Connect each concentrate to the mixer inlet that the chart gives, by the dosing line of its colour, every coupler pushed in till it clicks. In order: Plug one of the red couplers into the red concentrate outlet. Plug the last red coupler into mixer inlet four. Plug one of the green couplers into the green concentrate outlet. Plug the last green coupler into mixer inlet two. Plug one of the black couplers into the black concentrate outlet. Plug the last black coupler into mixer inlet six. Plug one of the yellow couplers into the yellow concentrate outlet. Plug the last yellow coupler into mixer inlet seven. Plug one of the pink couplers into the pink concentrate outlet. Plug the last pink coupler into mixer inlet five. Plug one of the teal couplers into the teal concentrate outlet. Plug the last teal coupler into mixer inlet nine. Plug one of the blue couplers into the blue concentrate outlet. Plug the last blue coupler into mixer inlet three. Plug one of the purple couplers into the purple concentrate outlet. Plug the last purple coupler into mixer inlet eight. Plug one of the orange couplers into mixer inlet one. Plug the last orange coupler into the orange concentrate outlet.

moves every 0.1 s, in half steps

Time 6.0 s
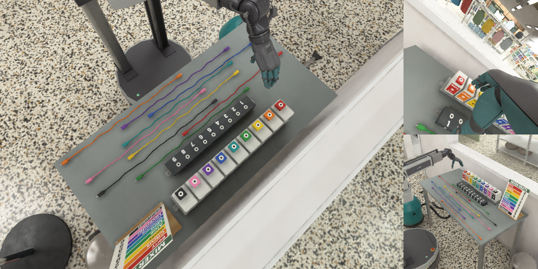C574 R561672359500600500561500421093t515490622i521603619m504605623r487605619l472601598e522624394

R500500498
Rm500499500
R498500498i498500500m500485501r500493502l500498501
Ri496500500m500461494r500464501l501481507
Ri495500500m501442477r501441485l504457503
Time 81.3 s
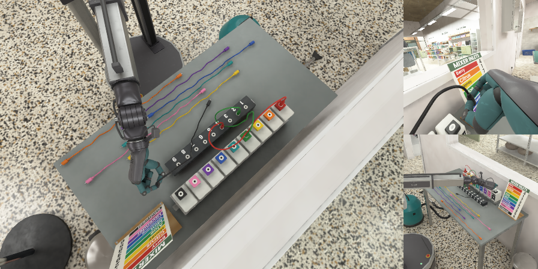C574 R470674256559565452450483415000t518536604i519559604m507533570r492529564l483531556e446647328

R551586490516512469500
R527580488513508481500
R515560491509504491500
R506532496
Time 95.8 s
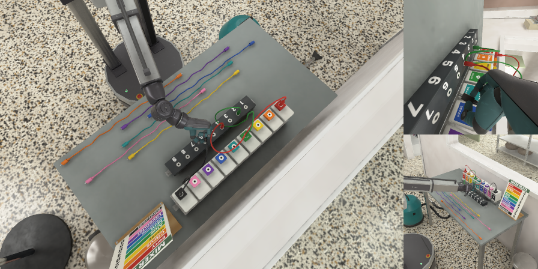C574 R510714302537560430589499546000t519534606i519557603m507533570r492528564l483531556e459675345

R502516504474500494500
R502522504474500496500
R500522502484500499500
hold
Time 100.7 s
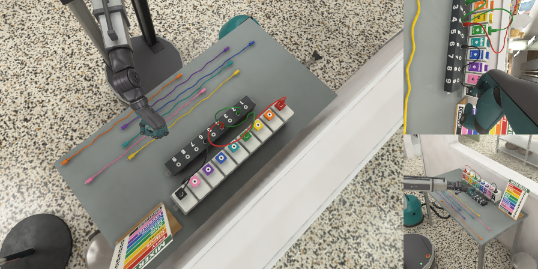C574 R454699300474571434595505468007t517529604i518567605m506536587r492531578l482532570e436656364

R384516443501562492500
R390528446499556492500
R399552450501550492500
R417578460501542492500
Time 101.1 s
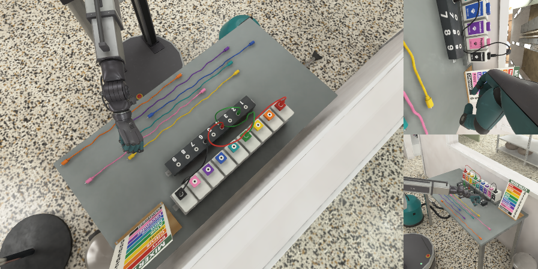C574 R431707290456574448576500435007t517529604i518567605m506536587r492531578l482532570e427661357

R448598474502532494500
R477604486506520496500
R494590494506512498500
R500568498
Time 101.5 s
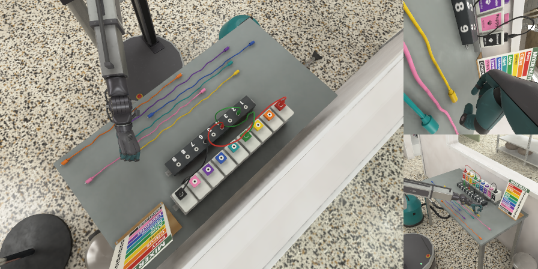C574 R426726288452576457567499425007t517529604i518567605m506536587r492531578l482532570e426676352

R502536500502502500500
hold
hold
hold
R504508502500496500500
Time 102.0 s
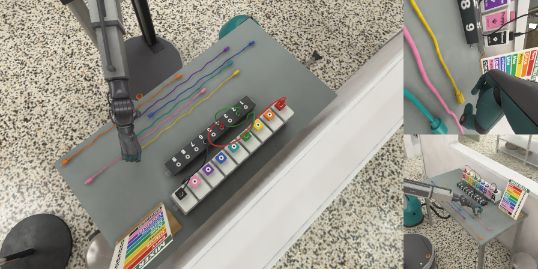C574 R426729288452577457566500425007t517529604i518567605m506536587r492531578l482532570e426680352

R506516506
R506520504500496500500
R504520502
R500520500
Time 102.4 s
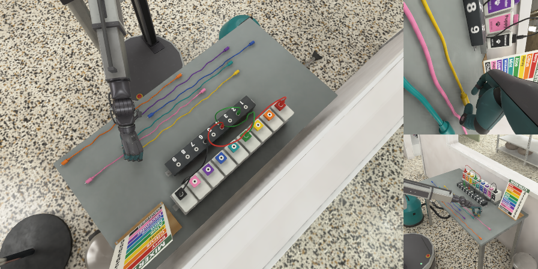C574 R427733289453577456568500427007t517529604i518567605m506536587r492531578l482532570e426683352

R500518498
R500516498
R502512500
R500508500
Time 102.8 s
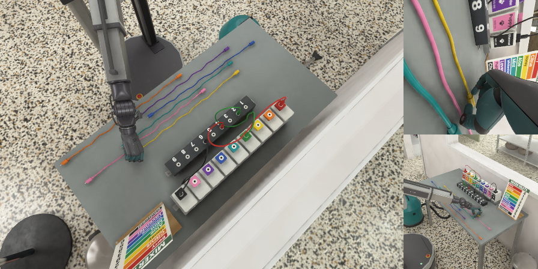C574 R427736289453577456568500427007t517529604i518567605m506536587r492531578l482532570e426686352

hold
Rt500501500i500498500
Rt501504500i501495500
hold
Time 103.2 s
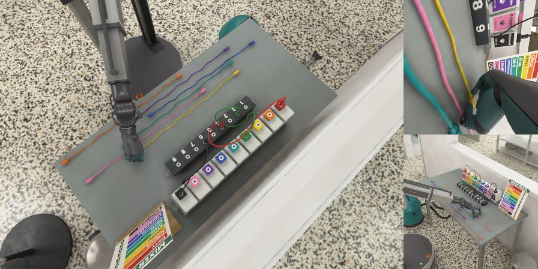C574 R427736289453577456568500427006t517530604i518565605m506536587r492531578l482532570e426686352

Rt501504500i501495499
Ri500495499
Rt500502500i500495499
Ri500499500
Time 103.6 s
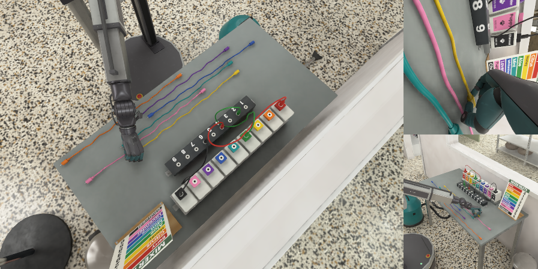C574 R427736289453577456568500427001t517533605i518560605m506536587r492531578l482532570e426686352

Rt501505497i501494497m500499498r500500498l500500499
Rt502512493i503488492m500498496r500499496l501499496
Rt502517490i504484489m500498496
Ri502485490m500498496r500499496l502499496
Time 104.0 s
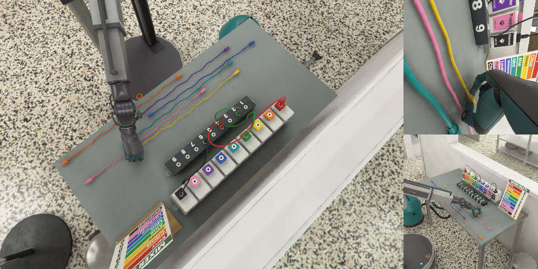C574 R427736289453577456568500427000t517534603i522558603m506535584r492530575l483532567e426686352

Rm500498496r500499496l501500496
Rt502512494i501489494m501498496r500499496l501500496
Rt502510494i501491495m501499496r500499496l501499496
Rt502511493i501489493m500499496r500499496l501500496
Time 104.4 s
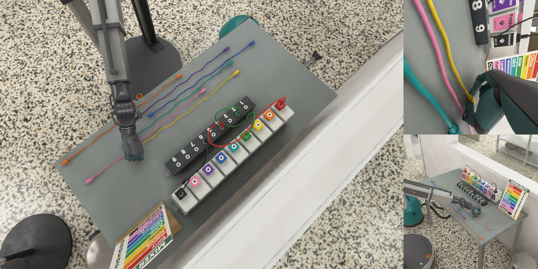C574 R427736289453577456568500427000t516535605i522558603m507533579r492529571l483531562e426686352

Rt502513492i500487493m500499496r500499496l501500496
Rt502508494i502491495m500499496r500499496l500500497
Rt502509494i502490495m500499496r500499496l500500497
Rt502511493i502488493r500500496
